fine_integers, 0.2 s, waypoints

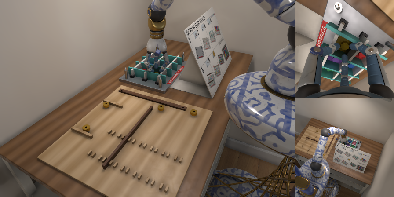R 564 -95 62, -1 1 -100, 100 1 -1, 31, tips 0 -23 147, 20 11 146, -21 12 146. Base. Camera 170 684 522, 40 -70 -59, -87 -48 -2
56352,-9531,6186,-22037,-22235,14,3059,0,-2302,14662,1997,1135,14634,-2091,1155,14648,0,0,0

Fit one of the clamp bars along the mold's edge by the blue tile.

56364,-9526,6510,-22036,-22236,15,3086,0,-2334,14671,1990,1118,14634,-2155,1172,14646,-2,10,3
